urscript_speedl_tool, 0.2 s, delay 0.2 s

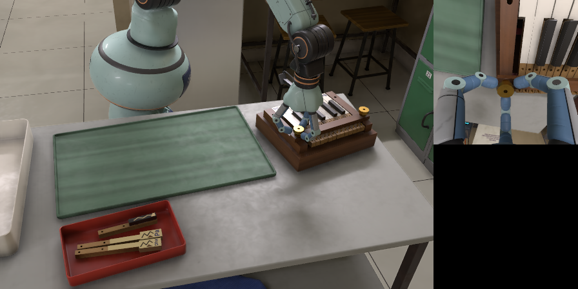R 219 728 954, 0 100 0, 100 0 -2, 30, tips 0 -23 132, 20 12 132, -20 12 132. Base. Camera 818, 1 63 78, 100 -1 0

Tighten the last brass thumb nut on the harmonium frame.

speedl(in_tool([0.005, 0.002, 0.001, 0.00, 0.01, -1.97]), a=5)
rq_move(200)
set_thumb([0.000, 0.000, 0.000])
set_index([0.000, 0.000, 0.000])
set_middle([0.000, 0.000, 0.000])
set_base([0.000, 0.000, 0.00])
